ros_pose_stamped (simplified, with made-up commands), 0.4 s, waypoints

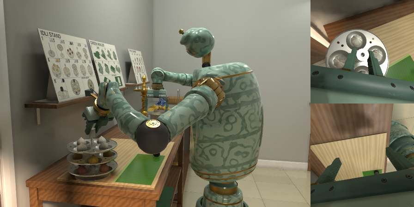R 384 -331 193, 0 17 -99, -100 -7 -1, 110. L 528 241 196, 52 -38 -77, -59 -81 0, 27. Base. Camera 73 1203 448, 20 -97 -14, -98 -20 1
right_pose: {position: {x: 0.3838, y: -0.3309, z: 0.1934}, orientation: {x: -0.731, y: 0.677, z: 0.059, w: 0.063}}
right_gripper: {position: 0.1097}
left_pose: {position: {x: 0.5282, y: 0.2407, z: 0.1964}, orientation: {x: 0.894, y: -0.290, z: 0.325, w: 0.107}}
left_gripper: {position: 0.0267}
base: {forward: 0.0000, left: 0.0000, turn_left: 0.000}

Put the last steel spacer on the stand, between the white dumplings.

right_pose: {position: {x: 0.3837, y: -0.3310, z: 0.1934}, orientation: {x: -0.731, y: 0.677, z: 0.059, w: 0.063}}
left_pose: {position: {x: 0.5277, y: 0.2408, z: 0.1900}, orientation: {x: 0.894, y: -0.291, z: 0.325, w: 0.107}}
left_gripper: {position: 0.0003}
